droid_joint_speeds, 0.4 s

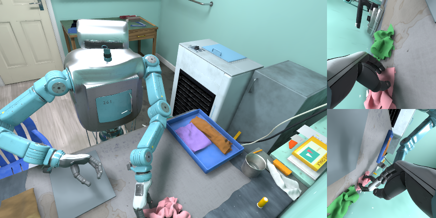R joints 16 65 -11 123 103 -32 -115, 516 -229 131, 90 24 -37, -26 97 1, 26, tips 15 26 124, 21 68 125, 4 68 125. L joints 77 -12 -65 45 22 -52 3, 693 -80 27, 39 27 -88, -66 75 -7, 35, tips 15 -22 124, 21 -72 126, 4 -72 125. Torso joints 222. Base. Camera 945 -253 814, -62 46 -64, 53 84 9

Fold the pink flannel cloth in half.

[0.00, 0.00, 0.00, 0.00, 0.00, 0.00, 0.00, 0.72, 0.000, 0.000, 0.000, 0.000, 0.000, 0.000, 0.000, 0.000, 0.000, 0.00, 0.02, -0.08, -0.05, 0.06, 0.08, 0.02, 0.63, 0.000, 0.000, 0.000, 0.000, 0.000, 0.000, 0.000, 0.000, 0.000, -0.001, 0.000, 0.000, 0.000]
